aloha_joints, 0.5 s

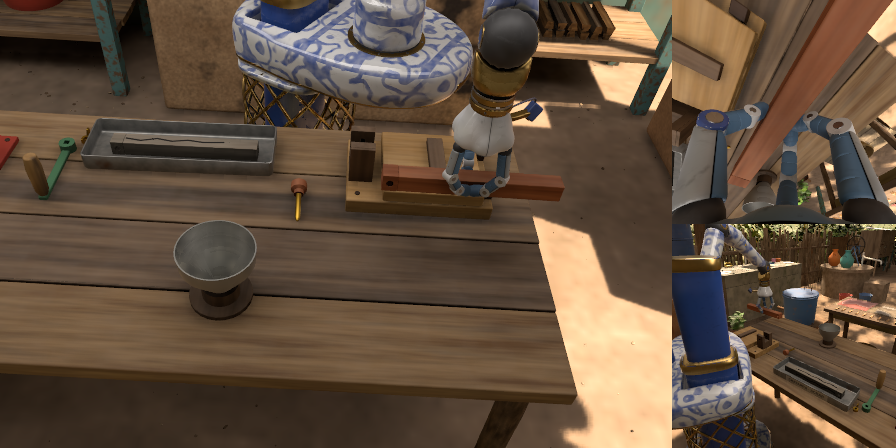R joints 20 34 -33 104 23 49 -3, 384 -322 910, 0 1 -100, 49 -87 -1, 20, tips 0 -27 145, 5 12 140, -5 12 140. Torso joints 526. Base. Camera 564 -1063 1543, -34 62 -71, 85 53 5
[0.347, 0.586, -0.569, 1.819, 0.408, 0.858, -0.060, 0.14, 0.000, -0.027, 0.145, 0.005, 0.012, 0.140, -0.005, 0.012, 0.140, 0.526, 0.000, 0.000, 0.000]

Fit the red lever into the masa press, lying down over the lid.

[0.348, 0.585, -0.569, 1.822, 0.408, 0.857, -0.062, 0.20, 0.000, 0.015, 0.118, -0.022, -0.013, 0.108, 0.023, -0.013, 0.108, 0.526, -0.056, 0.061, 0.000]
